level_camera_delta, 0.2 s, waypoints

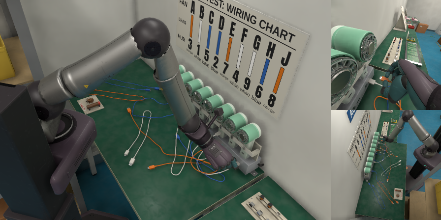R 244 827 660, 42 87 27, 53 0 -85, 2, tips 17 35 107, 18 59 109, 6 45 63, -10 42 56, -22 42 51. Base. Camera 901, 1 66 75, 100 -1 0

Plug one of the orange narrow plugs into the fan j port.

R505500504500500500498t502518489i503483489m500499500r500500500l501500501 B500500500
